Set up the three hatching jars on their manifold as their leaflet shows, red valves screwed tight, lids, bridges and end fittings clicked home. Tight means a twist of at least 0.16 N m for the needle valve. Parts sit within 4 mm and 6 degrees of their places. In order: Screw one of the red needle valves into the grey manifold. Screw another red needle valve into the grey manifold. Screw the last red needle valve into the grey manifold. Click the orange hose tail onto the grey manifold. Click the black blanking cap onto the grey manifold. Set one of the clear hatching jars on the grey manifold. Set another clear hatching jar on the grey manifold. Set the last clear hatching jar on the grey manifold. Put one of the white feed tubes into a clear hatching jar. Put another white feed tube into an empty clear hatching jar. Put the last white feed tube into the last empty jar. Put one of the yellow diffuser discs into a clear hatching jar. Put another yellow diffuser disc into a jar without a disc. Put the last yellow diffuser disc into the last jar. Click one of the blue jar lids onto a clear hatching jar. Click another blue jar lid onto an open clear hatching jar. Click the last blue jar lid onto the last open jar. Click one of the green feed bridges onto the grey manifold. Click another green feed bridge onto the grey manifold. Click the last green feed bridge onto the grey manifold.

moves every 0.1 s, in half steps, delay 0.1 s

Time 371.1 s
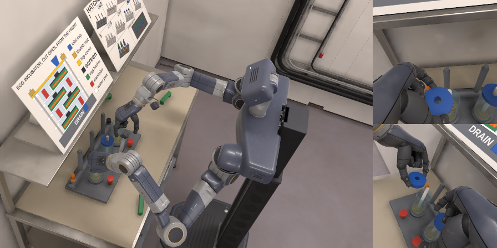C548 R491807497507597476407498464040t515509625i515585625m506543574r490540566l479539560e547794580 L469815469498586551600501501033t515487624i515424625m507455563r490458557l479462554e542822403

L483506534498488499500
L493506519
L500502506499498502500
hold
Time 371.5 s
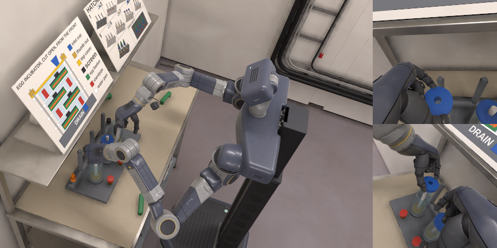C548 R491807497507597476407498464040t515509625i515585625m506543574r490540566l479539560e547795580 L464816476495587550600500510033t515487624i515424625m507455563r490458557l479462554e537819406

L504498501
L504500501
L502506501
L500510500
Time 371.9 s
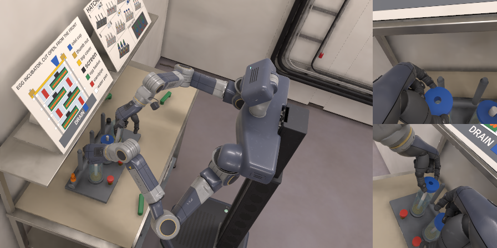C548 R491807497507597476407498464040t515509625i515585625m506543574r490540566l479539560e547795580 L464816476494587550599501510033t515487624i515424625m507455563r490458557l479462554e537819406

L500510500
L503508499
L504508501
L504508501
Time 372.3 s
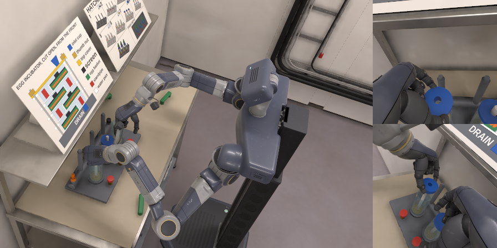C548 R491807497507597476407498464040t515509625i515585625m506543574r490540566l479539560e547795580 L463819476494587550599501510033t515487624i515424625m507455563r490458557l479462554e538821407

L504508501
L504506501
L501504503
L502500501
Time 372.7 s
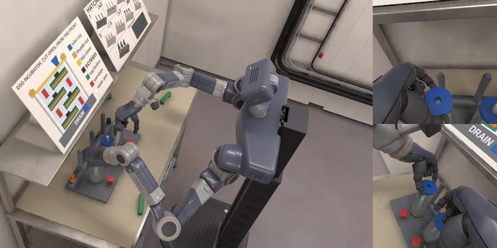C548 R491807497507597476407498464040t515509625i515585625m506543574r490540566l479539560e547795580 L464821476494587550599501510033t515487624i515424625m507455563r490458557l479462554e539823407

L504498501
hold
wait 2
L503508503499500496500
L503520503501500492500
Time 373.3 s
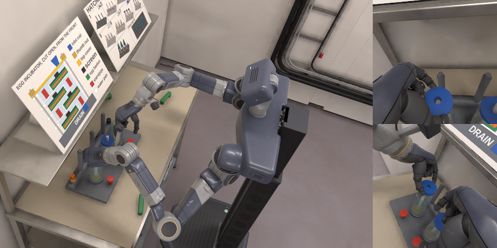C548 R491807497507597476407498464040t515509625i515585625m506543574r490540566l479539560e547795580 L464821476494587550599501510033t515487624i515424625m507455563r490458557l479462554e539823407

L503524503501500490500
L502524501500500489500
L502518501
L502512501499500496500
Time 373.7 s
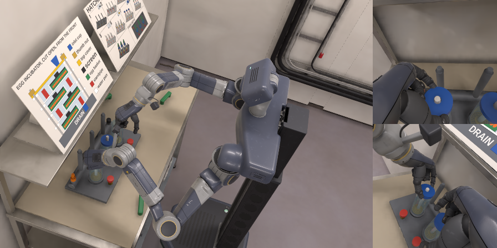C548 R491807497507597476407498464040t515509625i515585625m506543574r490540566l479539560e547795580 L464826476500587550599494510033t515487624i515424625m507455563r490458557l479462554e538824408

L500506500500500500500
L499502502501500504500
L502502501499500508500e508504494
L506504502499500510500
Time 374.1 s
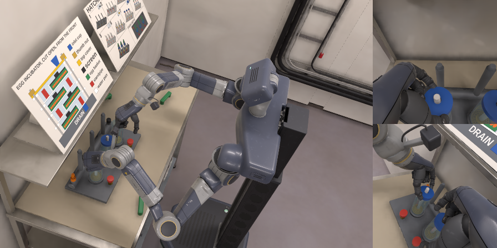C548 R491807497507597476407498464040t515509625i515585625m506543574r490540566l479539560e547795580 L463828476500587550599494510033t515487624i515424625m507455563r490458557l479462554e539825408

L508504503499500508500
L506502502499500508500
hold
L504500501
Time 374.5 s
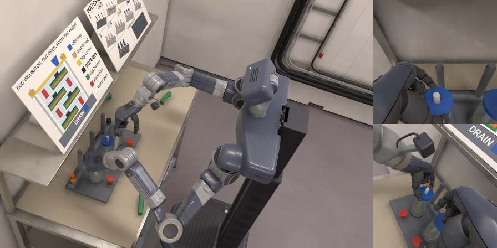C548 R491807497507597476407498464040t515509625i515585625m506543574r490540566l479539560e547795580 L464829476495587549599500510033t515487624i515424625m507455563r490458557l479462554e541827407

hold
hold
L504502501t501483498i501515498m500501510r500502508l500499505
L504504501t502468493i503530492m500501508r500501506l500499503
L504506501t504455485i506542484m500500503r500500502l500498500
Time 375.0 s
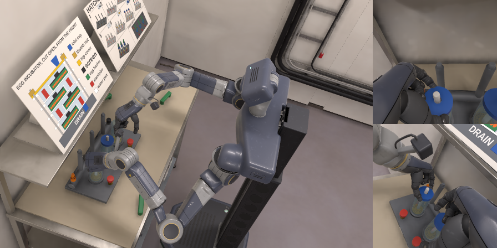C548 R491807497507597476407498464040t515509625i515585625m506543574r490540566l479539560e547795580 L464829476494587549600501510032t515486624i515423625m507456568r490460560l479461556e542828407

L502508501500500500500m500500497r500500497l501499497
L502514501r500500497
L502518501500502500500m500500497r500499497l500500498
L501524503t502457486m500500497r500499498l500500498
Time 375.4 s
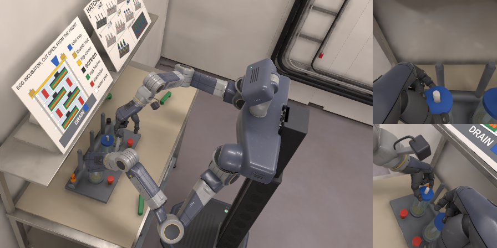C548 R491807497507597476407498464040t515509625i515585625m506543574r490540566l479539560e547795580 L464830476493586550600502510030t517485624i514423625m507456567r490459559l479460554e542828407

L501530503498502499500
L501532503t502457485m500499498r499499498l500499498
L501534503
hold
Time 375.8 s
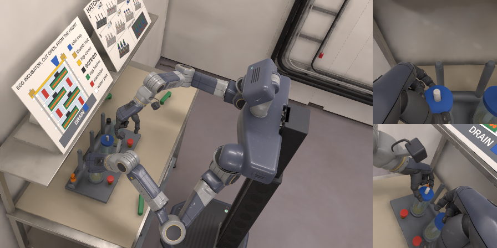C548 R492807497507597476407498464040t515509625i515585625m506543574r490540566l479539560e547795580 L464831476492586550600504508030t519484624i514422625m507455564r490458557l478460552e544830407

L501524504
L501516504
L501506504498498495500
L501504504
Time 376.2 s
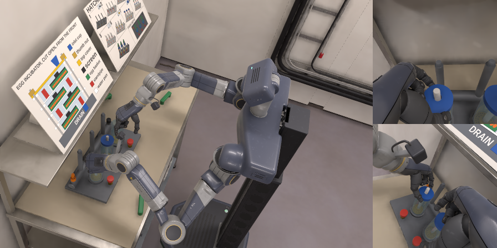C548 R491807497507597476407498464040t515509625i515585625m506543574r490540566l479539560e547795580 L464831476493586550600504508031t520484624i514422625m507455564r490458556l478459551e544830407

hold
hold
hold
L504500501499498497500t500460487i507540487m500500499r500499499l500499499
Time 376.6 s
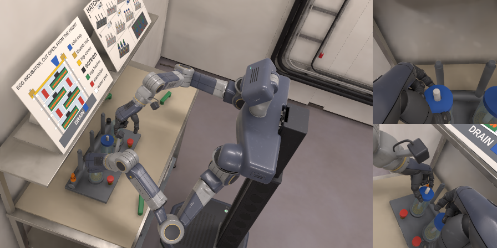C548 R491807497507597476407498464040t515509625i515585625m506543574r490540566l479539560e547795580 L464831476493587550600503509031t519484624i513422625m507455564r490458556l478459551e543830407

L501494503t499467491i506533491
L501490503501498498500t499472493i505529493
L504488501t499475495i504526495
L504488501t501477495i502524495
